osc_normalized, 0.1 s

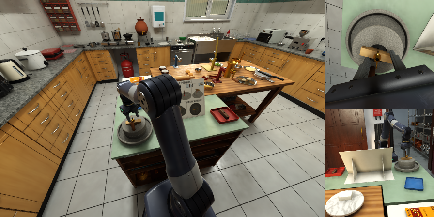R 545 141 135, 1 0 -100, 47 -88 0, 53. Base. Head -20 42. Camera 20 126 656, 70 -25 -67, -34 -94 0

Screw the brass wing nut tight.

[0.067, -0.014, 0.008, 0.000, 0.000, 0.046, 0.05, 0.000, 0.000, 0.000, 0.000, 0.000]
